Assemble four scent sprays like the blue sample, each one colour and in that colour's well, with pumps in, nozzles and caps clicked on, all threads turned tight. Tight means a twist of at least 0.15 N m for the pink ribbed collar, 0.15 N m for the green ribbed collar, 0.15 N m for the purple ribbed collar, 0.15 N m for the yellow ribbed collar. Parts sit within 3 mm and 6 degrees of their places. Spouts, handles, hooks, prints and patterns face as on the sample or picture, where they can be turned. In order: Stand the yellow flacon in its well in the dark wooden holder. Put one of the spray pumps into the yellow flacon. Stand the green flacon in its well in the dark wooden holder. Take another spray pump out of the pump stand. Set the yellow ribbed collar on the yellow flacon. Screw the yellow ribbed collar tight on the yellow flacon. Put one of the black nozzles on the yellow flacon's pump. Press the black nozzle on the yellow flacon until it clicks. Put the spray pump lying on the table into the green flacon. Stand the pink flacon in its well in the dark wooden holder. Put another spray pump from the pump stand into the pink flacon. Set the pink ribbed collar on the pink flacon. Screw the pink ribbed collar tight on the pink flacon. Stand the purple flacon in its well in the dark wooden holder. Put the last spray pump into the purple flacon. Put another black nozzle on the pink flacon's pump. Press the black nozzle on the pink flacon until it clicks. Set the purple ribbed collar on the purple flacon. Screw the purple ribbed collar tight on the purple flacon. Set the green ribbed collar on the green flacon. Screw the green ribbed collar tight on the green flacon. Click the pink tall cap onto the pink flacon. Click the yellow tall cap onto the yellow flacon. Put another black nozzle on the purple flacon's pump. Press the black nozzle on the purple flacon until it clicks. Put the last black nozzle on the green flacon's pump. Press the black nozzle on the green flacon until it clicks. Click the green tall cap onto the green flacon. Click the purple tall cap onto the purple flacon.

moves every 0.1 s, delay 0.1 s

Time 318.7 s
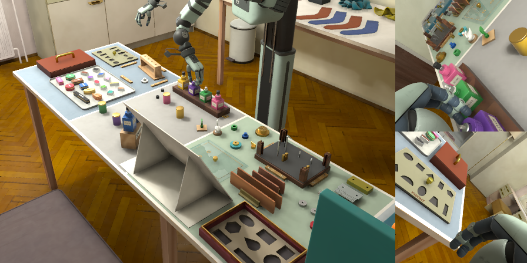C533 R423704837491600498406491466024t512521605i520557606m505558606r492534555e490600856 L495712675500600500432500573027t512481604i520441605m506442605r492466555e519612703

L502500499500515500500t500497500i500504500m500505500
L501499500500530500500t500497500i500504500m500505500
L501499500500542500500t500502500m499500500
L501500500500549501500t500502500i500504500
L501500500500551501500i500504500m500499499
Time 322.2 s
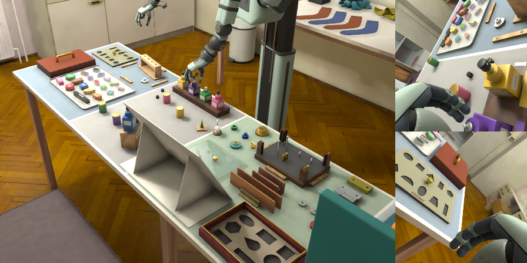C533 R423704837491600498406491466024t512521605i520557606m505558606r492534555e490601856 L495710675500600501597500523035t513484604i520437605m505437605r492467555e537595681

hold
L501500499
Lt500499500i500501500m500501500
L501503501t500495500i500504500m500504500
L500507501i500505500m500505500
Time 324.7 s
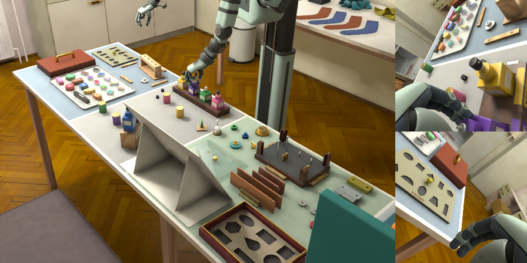C533 R424704837491600498406491466024t512521605i520557606m505558606r492534555e490601856 L495712675500600500600500506016t514476604i520449605m506447605r492466548e538598678

L502500499500521500500t500476491m499513494
L502500499t501476491
Lr499499499
hold
L501500499500505501500
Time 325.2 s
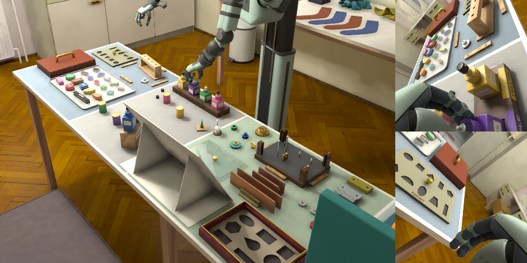C533 R423704837491600498406491466024t512521605i520557606m505558606r492534555e490601856 L495712675501600500597500476016t513476604i520449605m506447605r492464547e539600675

L501500499500520500500
L502500499500526500500
L502500499500516500500
hold
hold
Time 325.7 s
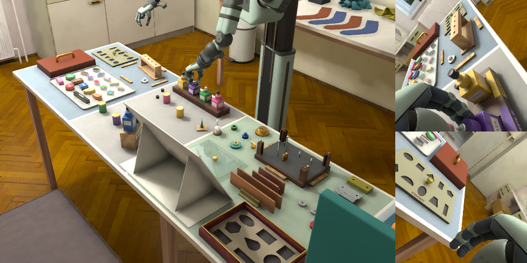C533 R424704836491600498406491466024t512521605i520557606m505558606r492534555e490601856 L495712675500600500587500450016t513476604i520449605m506447605r491464546e539602673

L501500500500515500500
L501500500500528500500
L501500499500521500500
hold
L502500499500501500500
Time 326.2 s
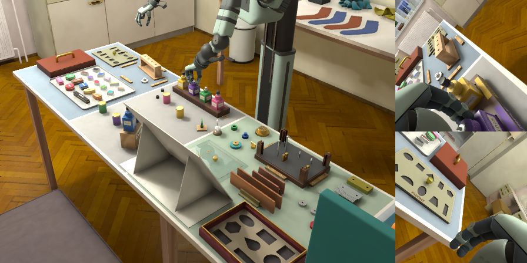C533 R423704837491600498406491466024t512521605i520557606m505558606r492534555e490601856 L495712675500600500570500429016t513476604i520449605m506447605r491464546e537606673

hold
hold
L501500500500515500500
L501500500500528500500
L501500499500521500500
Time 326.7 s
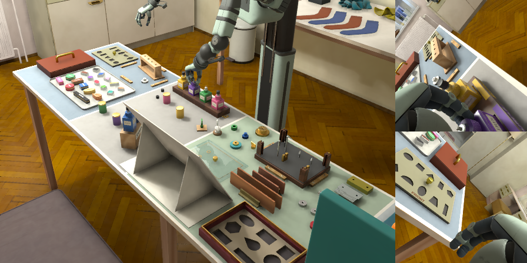C533 R424704837491600498406491466024t512521605i520557606m505558606r492534555e490601856 L495712675500600500563500422016t513476604i520449605m506447605r491464546e537607672

L501500499
hold
hold
L501500500500512500500
L501500500500521500500
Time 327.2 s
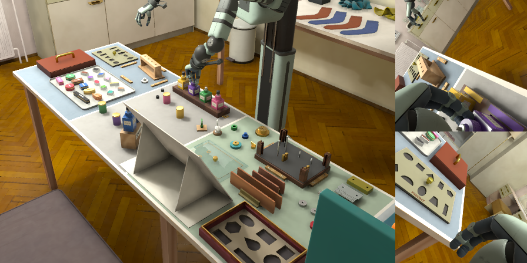C533 R424704837491600498406491466024t512521605i520557606m505558606r492534555e490601856 L495712675500600500547500412016t513476604i520449605m506447605r491464546e535610672

L501500499500515500500
hold
L501500500500501500500
Lm498514494
L501500500500503500500
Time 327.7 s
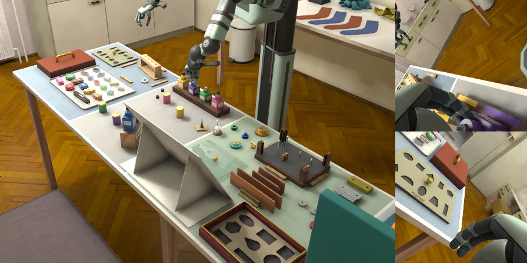C533 R424704837491600498406491466024t512521605i520557606m505558606r492534555e490601856 L495712675500600500528500404016t513477604i520449605m506447605r491464546e534613673

L501500500500515500500
L501500500500526500500
L500500500500520500500
hold
hold
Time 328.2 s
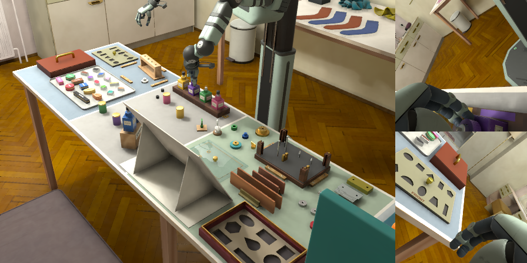C533 R423704837491600498406491466024t512521605i520557606m505558606r492534555e490601856 L495712675500600500501500400015t514477604i519449605m504448605r491464546e532618673

L502501499500511501500t499476491
L502501499500521500500
L501500500500516500500
L500500500
hold
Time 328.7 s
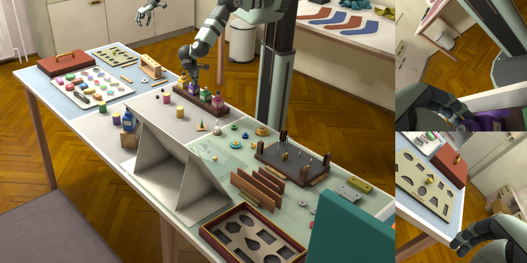C533 R424704837491600498406491466024t512521605i520557606m505558606r492534555e490601856 L495712675500600500480500402015t513477604i519449605m504448605r491464546e530622674

hold
L502501500500515500500
L501501500500528500500
L500500500500521500500
Lt498476491i499509497
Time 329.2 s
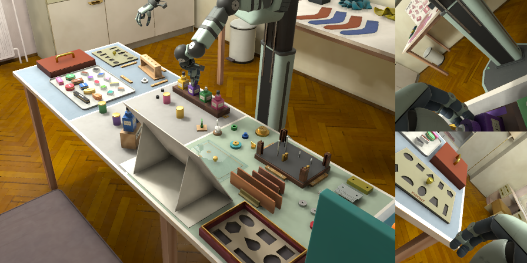C533 R424704837491600498406491466024t512521605i520557606m505558606r492534555e490601856 L495712675500600501459501409015t513477604i519449605m504448605r491464546e529626675

hold
hold
L501501500500515501500
L501501500500528500500
L501500500500521500500
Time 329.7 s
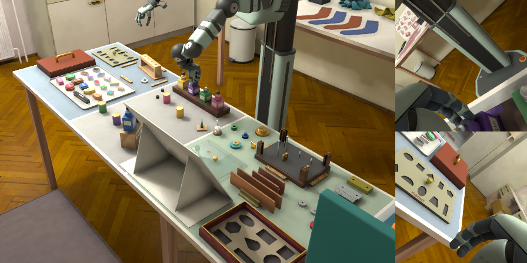C533 R424704837491600498406491466024t512521605i520557606m505558606r492534555e490601856 L495712675500600501445500416015t512476604i520450605m504447605r491464546e528628676

hold
Lm501514493
hold
Lt500482494i499507498m500511495
Lt500494498i499502499m499504498
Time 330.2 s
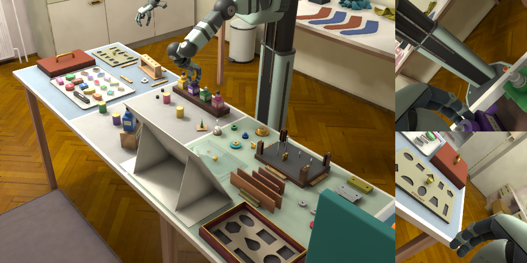C533 R424704837491600498406491466024t512521605i520557606m505558606r492534555e490601856 L495712675500600501431501428015t511476604i520450605m505447605r491464546e527631677

L501499500t501500500i500499500m499500500
Lt501501500
L502498500i500499500m499500500
L502496500t500501500i500499500m500499500
L502495501499499500500t500502500i500497500m500497500
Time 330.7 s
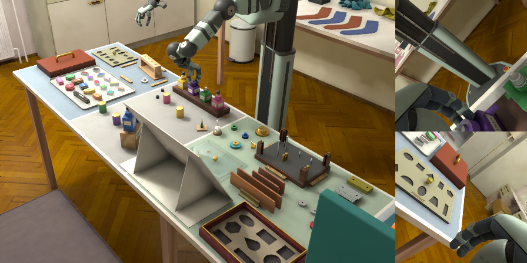C533 R423704837491600498406491466024t512521605i520557606m505558606r492534555e490601856 L495712675500600501431501428019t512478604i520448605m503445605r491464546e527630677

L502496501500488500500t500506500i500492500m501493500r500501502
L502498500500474500500t501507500i500491500m501493499r501502505
L503500499500464500500t501504500i500493500r501502506
L502500499500459501500m501498500r500502505
L502500500500457501500i499498500r500500504
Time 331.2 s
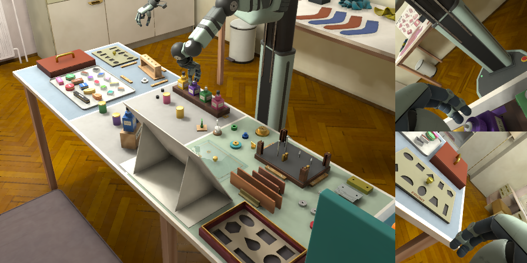C533 R424704837491600498406491466024t512521605i520557606m505558606r492534555e490601856 L495711675501600500460500409033t512484604i520439605m504438605r492466551e529625675

L502499500500456500500r500500503
L501499500500457500500
L501499500500457501500e513475496
L501499500500457501500
L502499499500458501500
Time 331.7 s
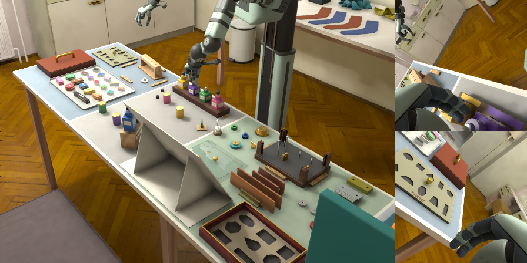C533 R424704837491600498406491466024t512521605i520557606m505558606r492534555e490601856 L495711675500600500541500409035t512484604i520437605m505437605r492466555e535610673

L501500499500462500500
L501500500500469500500
L501499500500483501500
hold
L501500499500499500500
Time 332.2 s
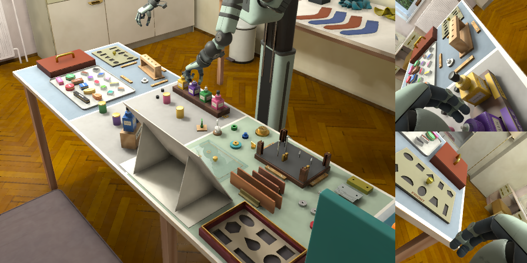C533 R424704837491600498406491466024t512521605i520557606m505558606r492534555e490601856 L495711675500600500586500449035t512484604i520437605m505437605r492466555e539602674

hold
hold
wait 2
L501499501
hold
hold
